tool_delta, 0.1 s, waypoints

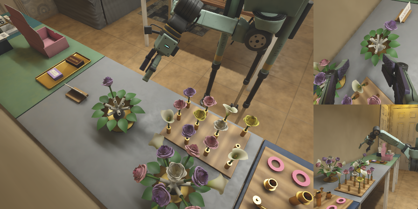R -50 450 496, -56 75 -34, -8 36 93, 76. Base. Camera 737, -2 79 61, 100 3 0

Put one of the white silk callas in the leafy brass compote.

R449456474513496475500
